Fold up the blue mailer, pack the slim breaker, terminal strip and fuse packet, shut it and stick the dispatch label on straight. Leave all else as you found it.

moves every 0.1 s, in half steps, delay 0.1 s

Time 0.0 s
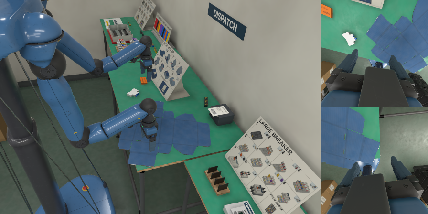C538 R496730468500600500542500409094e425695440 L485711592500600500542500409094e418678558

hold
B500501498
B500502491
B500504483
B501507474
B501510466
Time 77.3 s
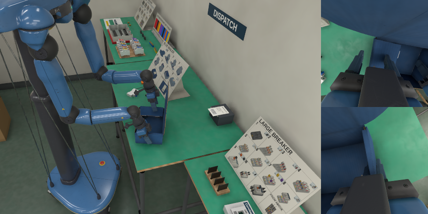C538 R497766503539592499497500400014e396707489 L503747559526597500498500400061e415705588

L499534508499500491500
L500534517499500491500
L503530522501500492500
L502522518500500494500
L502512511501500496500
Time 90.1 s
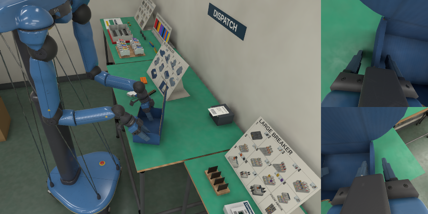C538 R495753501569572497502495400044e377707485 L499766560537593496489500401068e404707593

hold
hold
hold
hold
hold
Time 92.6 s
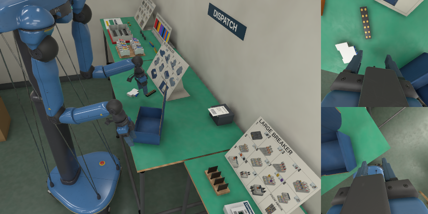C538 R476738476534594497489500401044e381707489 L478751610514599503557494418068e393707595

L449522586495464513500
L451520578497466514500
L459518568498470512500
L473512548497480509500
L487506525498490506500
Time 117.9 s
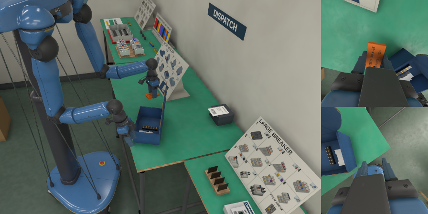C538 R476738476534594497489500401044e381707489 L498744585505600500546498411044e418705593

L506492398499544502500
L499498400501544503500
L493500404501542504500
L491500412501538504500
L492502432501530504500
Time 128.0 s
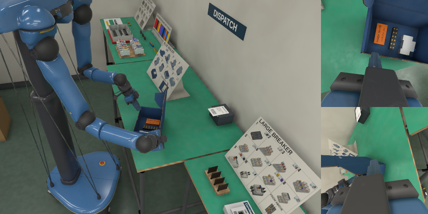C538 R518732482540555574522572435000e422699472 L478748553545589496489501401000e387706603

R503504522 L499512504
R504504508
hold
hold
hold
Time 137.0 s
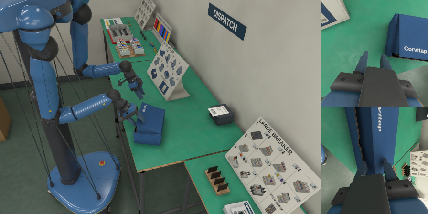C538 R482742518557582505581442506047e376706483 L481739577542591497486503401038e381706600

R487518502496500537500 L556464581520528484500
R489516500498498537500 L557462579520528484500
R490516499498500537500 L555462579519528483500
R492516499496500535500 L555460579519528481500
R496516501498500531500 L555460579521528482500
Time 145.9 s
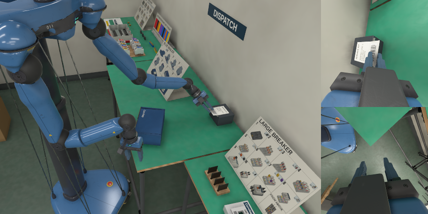C538 R481739450512599498597488480052e399706446 L592748561571562467430568477010e476691560

hold
L500516500
L508500503499500508500
L514484503
L518472504
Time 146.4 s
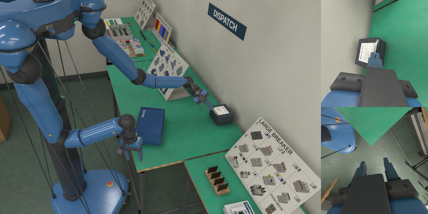C538 R481739450512599498597488480052e399706446 L594745561572561468431569477000e477691560

L523454506
L518454504
L512450502
L508444503
L506452502
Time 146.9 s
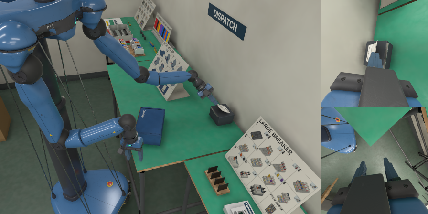C538 R482739450512599498597488480052e399706446 L598736562571563468429567476000e480688561

L504470501
L500484500
hold
hold
L500500500
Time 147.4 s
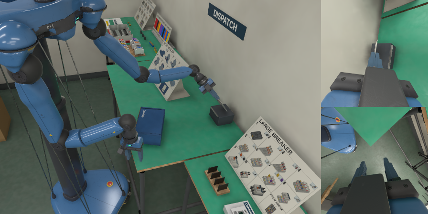C538 R482739450512599498597488480052e399706446 L599727563570563468429567476000e480688561

hold
R500500500500500500460 L479496488497494503500
R500500500500500500460 L441492469492484510500
R498500499500500500460 L414488455490480516500
L407486451490478518500
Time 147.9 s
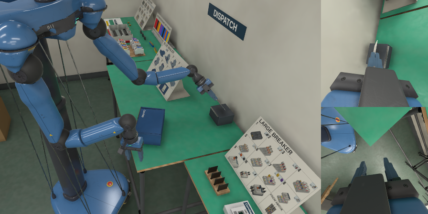C538 R482739450512599498597488480052e399706446 L596727561570564469429565473000e474692558

R498498499500500500460 L407486451488478517500
R500498500500500500464 L409488451488478517500
L409490451487478519500
L409490451487478519500
L409490451488478517500
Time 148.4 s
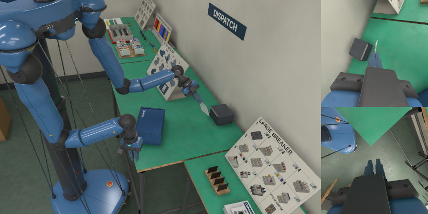C538 R482739450512599498597488480005e399706446 L568723546564573477428547449000e454703550

L408488449490478518500
L406488448489478519500
L406488448487478519500
L408488449487478519500
L408488449487478519500
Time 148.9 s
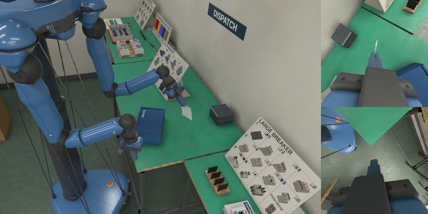C538 R482739450512599498597488480000e399706446 L542719532556581482435529429000e437706546

L407490451490478518500
L407490451490478518500
L406488448487478519500
L406488448487478519500
L407488446487478519500
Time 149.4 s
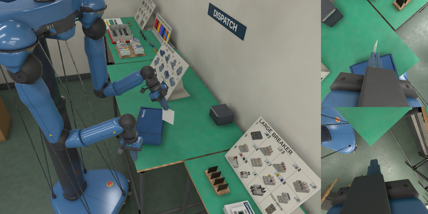C538 R482739450512599498597488480000e399706446 L516716518546587484449511414000e424707547

L407488446487478519500
L427490460490484516500
L466496482
hold
hold
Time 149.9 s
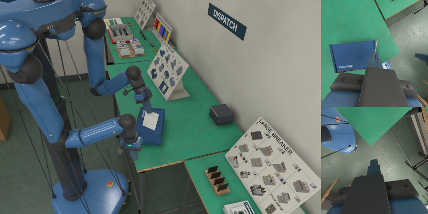C538 R482739450512599498597488480000e399706446 L496713507537591483463497407000e419707550

hold
hold
hold
B496505506
B489514517
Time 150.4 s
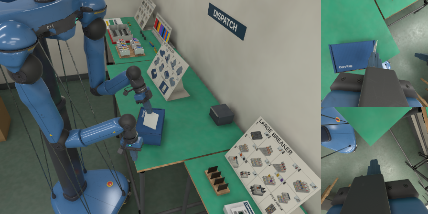C538 R482739450512599498597488480000e399706446 L497713507537591482463497407000e419707550

B482523528
B477527534
B476528534
B479524530
B486517522
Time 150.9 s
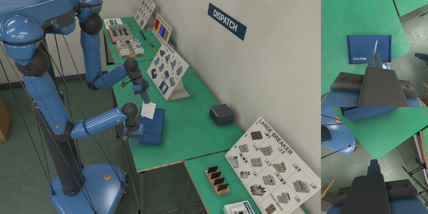C538 R482739474512599499599488490000e400706462 L491714533538591486473497404000e409707567

B494507511
B497504507
B494511513
B488521523
B483529531
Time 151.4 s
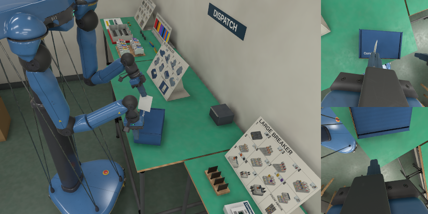C538 R481740486512599500599488496000e399706471 L487714545539591489478498402000e403707577

B480532534
B481530532
B486523525
B492512514
hold
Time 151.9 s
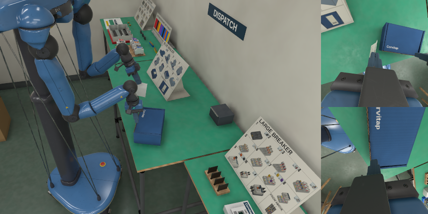C538 R477739519512599500599488508000e399706491 L476713578541591492490496401000e390707596

hold
hold
hold
hold
hold
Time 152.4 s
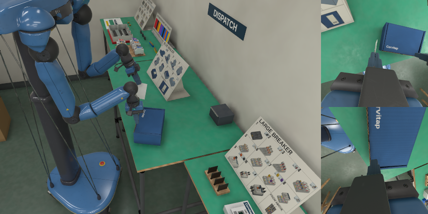C538 R478740516512599502599488508000e399706491 L476714575540591494490497400000e390707596

hold
hold
hold
hold
R525498496500504500500 L514506473507526487500
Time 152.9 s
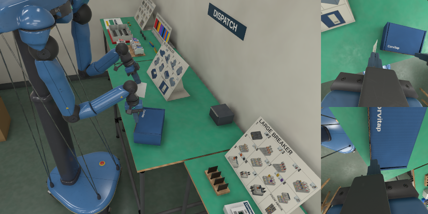C538 R477739518512599501599488508000e399706491 L476713577540591493491497400000e389707597

R550496490500506500500 L525512447513552475500
R560496487499508502500 L529514436517560470500
R558498484499508502500 L530514432517562470500
R559498483500508500500 L531514430517562470500
R558496484500508500500 L528514431515562469500
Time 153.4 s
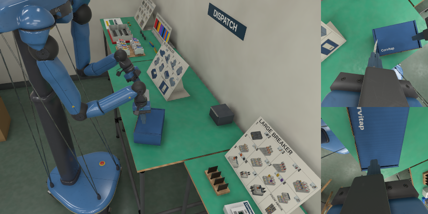C538 R488739515511599500599489503000e410704493 L481716566552584485456512411000e386706599

R558496486500508500500 L526514431515564469500
R558496486500508500500 L526512433516562467500
R558496486500508500500 L526512433516562467500
R558496486500506500500 L524514430517562470500
R558496484500506500500 L524514430517562470500
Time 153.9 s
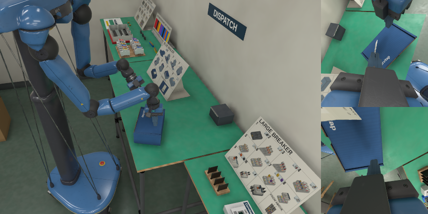C538 R506738511510599500599490495000e424699495 L490721545560571462421544458000e387706600

R556498486500508500500 L522516431514560471500
R532498492 L517522445513550475500
R510498497 L509530461509538480500
L492534480504522489500
L480536497
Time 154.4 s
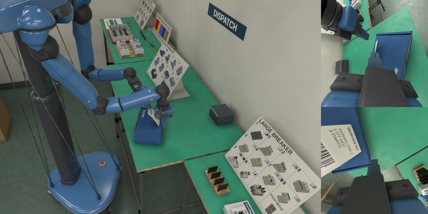C538 R517738508510600499599490490000e434694495 L495727529552564443425566505000e394707596

R497498501 L473538503500500500500
L473540503
L477538500
L481536500
L487536502
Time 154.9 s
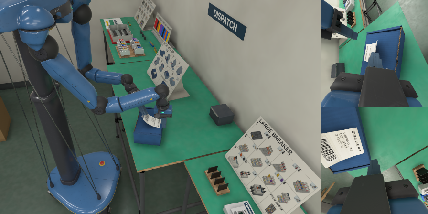C538 R517738508510599499599490490000e433695495 L489738529551563442426567508000e388707599

L489532502
L493518502
hold
hold
hold
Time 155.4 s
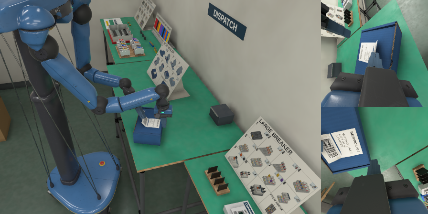C538 R517738508510599499599490490000e433695495 L487744529552562441427568507000e386706601

R482512540
R464524579
R462530578
R472534556
R488536530
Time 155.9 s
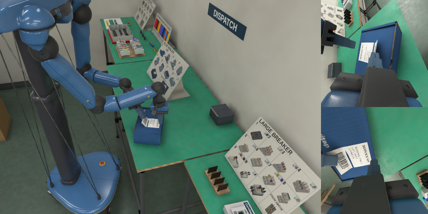C538 R512741519510599499599490490000e429697499 L487744529552562442427568507000e386706601

R497534509500498500500
R498520499
hold
hold
L497502501501500503513
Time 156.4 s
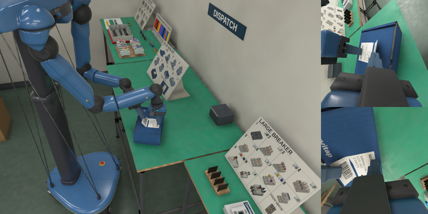C538 R509748524510599499599490491000e427697500 L487744529552562442427568507000e386706601

hold
hold
hold
hold
hold
L494490506
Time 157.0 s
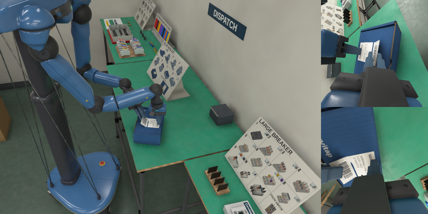C538 R509748524510599499599490491000e427697500 L486744529551563442426567508013e386706601

L485478518
L490478528508514496500
L511486536522534486500
L527496539530548481500
L533502539533554480500
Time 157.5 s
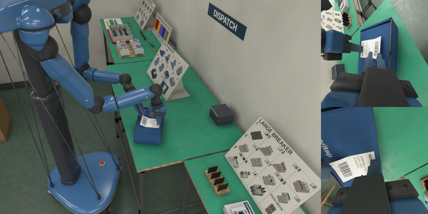C538 R509748524511599499599489491000e427697500 L484740534548565441429568517013e384706600

L534510535531552479500
L532520530528546480500
L524528521520532486500
L516534510510514495500
R489506500 L510528501
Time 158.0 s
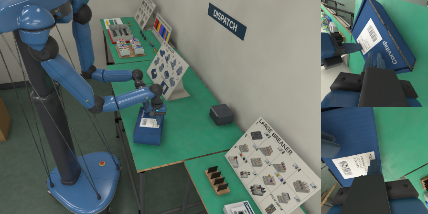C538 R509748524510599499599490491000e427697500 L493743543534573441461568562013e396707595

R471506503 L504512499
R456508504
R454508503
R456508504
R454508503
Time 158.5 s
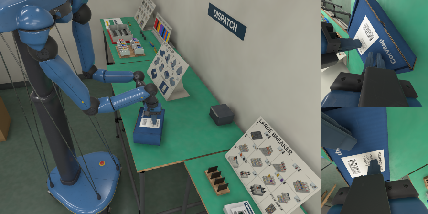C538 R502748525512599499599488491000e421700499 L494746544532575442464567565012e397707595

R454508505
R454508505
R454508505
R452508504
R463496504 L506498502
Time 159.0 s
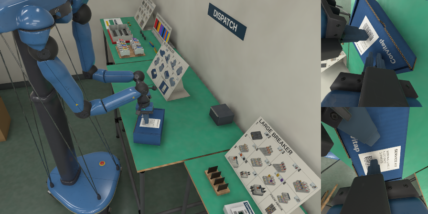C538 R490748526512599499599488491000e411704497 L494746544532575442464567565012e397707595

R480472502 L506476506
R497464501 L505468510
R502480501 L502480505
hold
L498498499
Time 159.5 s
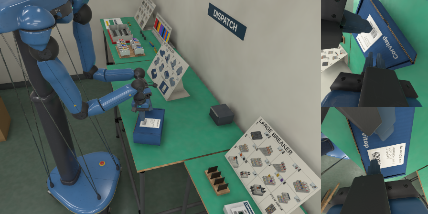C538 R485744527510599499599490491000e408705496 L495742546532575442463566565013e398707595

hold
hold
R499486466501508496540 L501490522499484504540
R500474434503514491540 L501482545497468509540
R498470421504516489540 L499478551498464512540
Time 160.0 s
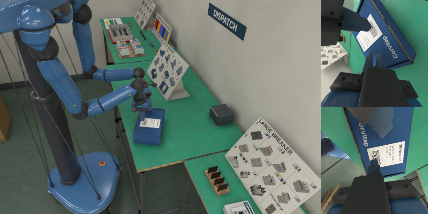C538 R485742524511599499599489489000e407705495 L495741548534575444459566563013e397707595

R496470420502516488540 L497476550499464510540
R498470421501516490540 L497478550499464510540
R499470423503516491540 L499480551498464512540
R501470424503516491540 L499480551498464512529
R499472423501516490537 L499478551499466510500
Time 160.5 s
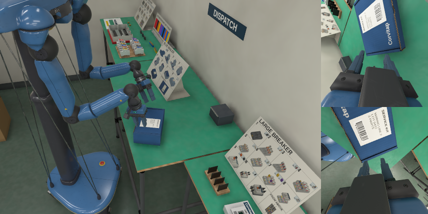C538 R485735504521598500595480475036e399706489 L494735560543578454436562545058e391707595

R500470422501516490500 L499478551499466510500
R498472427501514490500 L497480550498464512500
R498484457500508494500 L497482545498466512500
R500496487 L499482540499472508500
L501488528500482506500
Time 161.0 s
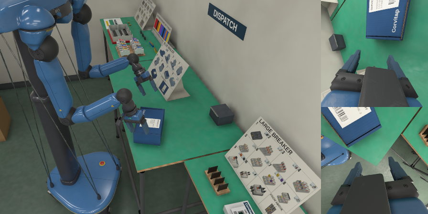C538 R485727483530595500588472461080e396707487 L494729576548582469418554516080e390707595

R502500501 L501494515499490504500
L500498506
hold
hold
hold
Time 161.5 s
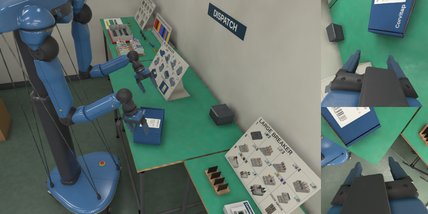C538 R485727483530595499588472461080e396707487 L494727580548583473415552507080e391707595

L500500500
L499500502
hold
hold
hold
